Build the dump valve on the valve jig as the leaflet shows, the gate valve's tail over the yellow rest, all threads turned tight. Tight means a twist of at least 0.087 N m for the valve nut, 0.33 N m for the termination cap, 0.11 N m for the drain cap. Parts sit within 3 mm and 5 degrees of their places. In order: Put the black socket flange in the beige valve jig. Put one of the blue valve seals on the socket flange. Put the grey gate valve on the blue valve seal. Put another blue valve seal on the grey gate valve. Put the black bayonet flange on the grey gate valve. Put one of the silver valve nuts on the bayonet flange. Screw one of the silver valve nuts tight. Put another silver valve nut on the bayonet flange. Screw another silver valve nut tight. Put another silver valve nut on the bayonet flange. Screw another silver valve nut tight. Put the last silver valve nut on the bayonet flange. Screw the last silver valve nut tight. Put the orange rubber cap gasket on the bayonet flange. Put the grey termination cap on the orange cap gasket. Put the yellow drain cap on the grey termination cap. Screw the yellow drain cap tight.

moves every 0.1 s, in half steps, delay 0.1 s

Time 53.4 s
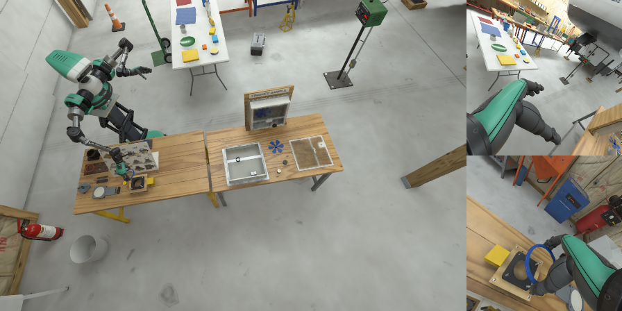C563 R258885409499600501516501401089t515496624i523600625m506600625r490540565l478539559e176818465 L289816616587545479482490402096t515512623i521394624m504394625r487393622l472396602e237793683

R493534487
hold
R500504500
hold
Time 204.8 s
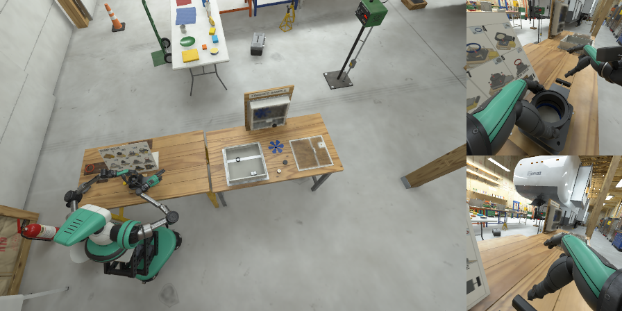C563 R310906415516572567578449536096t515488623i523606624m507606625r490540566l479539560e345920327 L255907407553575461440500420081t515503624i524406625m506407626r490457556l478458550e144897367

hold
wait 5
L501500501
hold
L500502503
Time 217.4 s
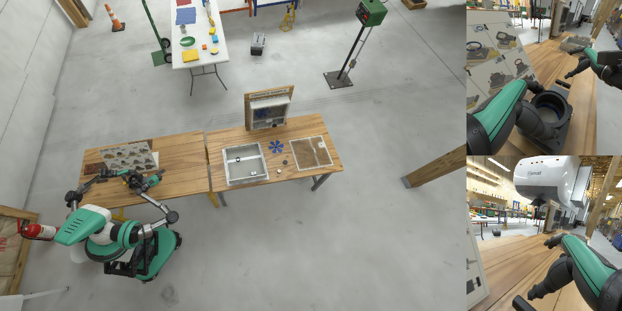C563 R310905415516572568578449536096t515488623i523606624m507606625r490540566l479539560e345920327 L255906407555573460441499419081t515503624i524406626m506407626r490457556l478458550e144898367

L499510499
L500512500
L500498500500500500500
L500498500499500501500
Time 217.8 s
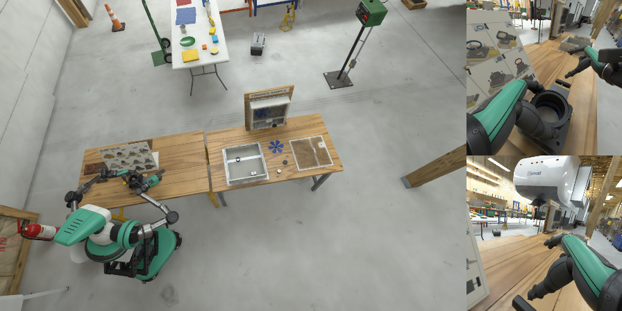C563 R310905415516572568578449536096t515488623i523606624m507606625r490540566l479539560e345920327 L255907407555573460441500419081t516503624i524406626m507407625r490457556l478458550e143898366

hold
hold
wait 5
L501500501
hold
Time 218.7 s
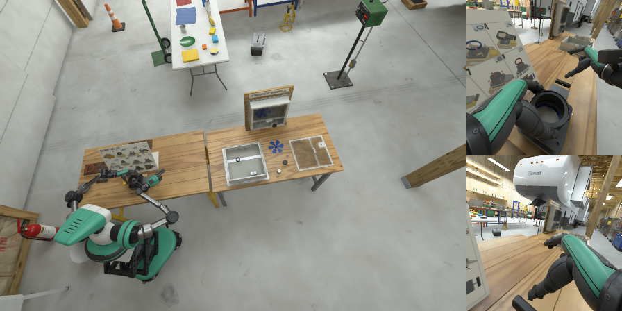C563 R310905415516572568578449536096t515488623i523606624m507606625r490540566l479539560e345920327 L255907407555573460441499419081t515503624i524406626m506407625r490457556l478458550e144898367

L500502503
L496502501
L494500500499500501500t502479501m500506499
L494500497
L497502494
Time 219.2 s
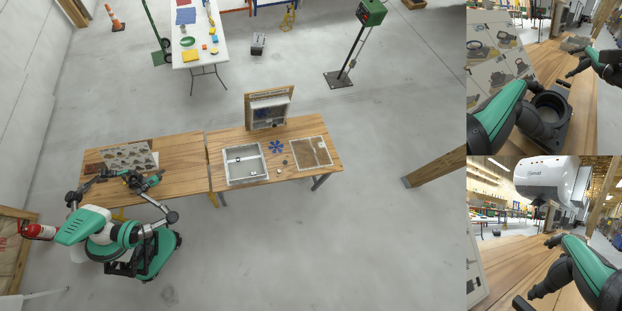C563 R310905415516572568578449536096t515488623i523606624m507606625r490540566l479539560e345920327 L255907408554573459441499419081t515503624i524406626m506407625r490457556l478458550e143898366

L502502493
L506500494
L509498497
L510500499
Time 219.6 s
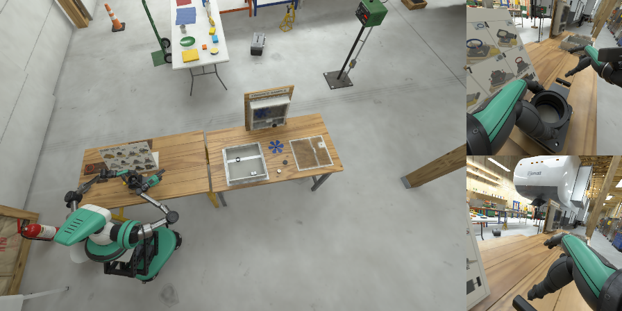C563 R310905415516572568578449536096t515488623i523606624m507606625r490540566l479539560e345920327 L254907407554573459441499419081t514503624i523406626m506407625r490457556l478458550e143898366

L508500500
L507500502
L504500502i499512500
L503502500
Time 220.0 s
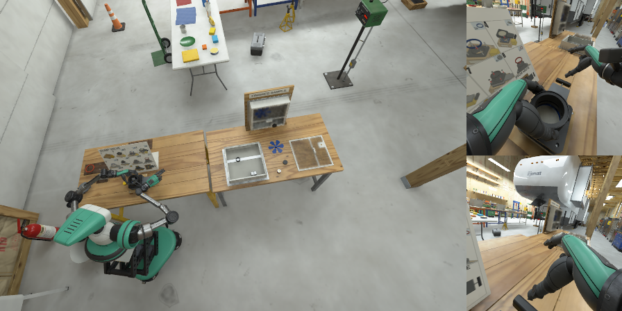C563 R310905415516572568578449536096t515488623i523606624m507606625r490540566l479539560e345920327 L255907407554573459441498419081t515505624i523407626m506408625r490457556l478458550e144898367

L501502499
L503500497
hold
hold
hold
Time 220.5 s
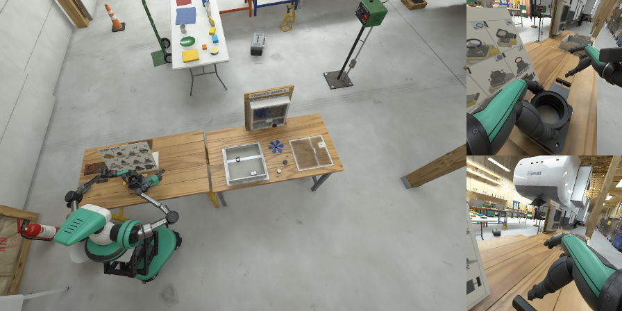C563 R310905415516572568578449536096t515488623i523606624m507606625r490540566l479539560e345920327 L255907407554573459441498419081t515504624i523407625m506408625r490457556l478458550e144898367

hold
L504498499
L504496499
L504494499
L504492499
L501490499
L501492499
